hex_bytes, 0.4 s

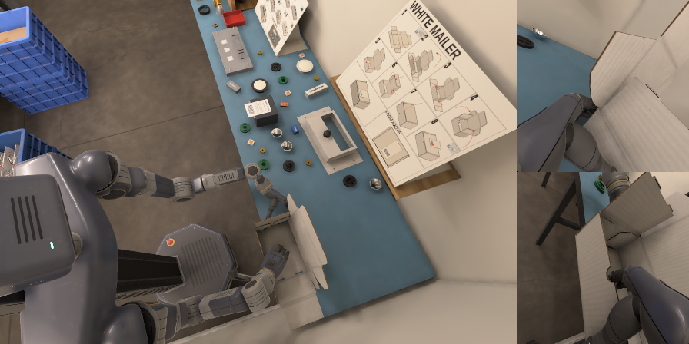R 35 1004 25, 16 98 -9, 36 3 93, 96, tips 16 -12 123, 23 94 127, 4 107 125, -13 107 122, -28 104 102. L 74 968 180, 2 31 -95, -100 -4 -4, 96, tips 11 17 121, 21 -104 125, 4 -104 125, -13 -105 122, -28 -101 104. Base. Camera 1824, -2 93 38, 100 2 0

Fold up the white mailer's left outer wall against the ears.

80080080080080080003580784381E7F081D8008008008008008008008008008007DF81674CB4F80A7750B68307BF81A800800800800800800800800800800800800800800800
